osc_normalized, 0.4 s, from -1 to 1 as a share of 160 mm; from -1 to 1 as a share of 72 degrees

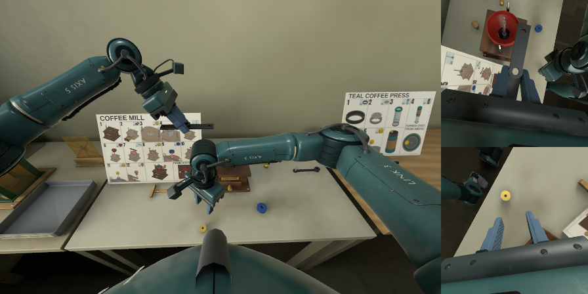R 347 42 108, -6 7 -100, 67 75 1, 41. L 494 94 311, 0 -49 -87, -100 0 1, 22. Base. Head -2 41. Camera 113 -3 557, 75 -2 -66, -3 -100 0

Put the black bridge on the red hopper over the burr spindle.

[-0.189, 0.052, -0.248, -0.038, -0.059, 0.334, 0.26, 0.074, -0.519, -0.228, 0.003, -0.003, -0.001, 1.00, 0.000, 0.000, 0.000, 0.000, 0.000]
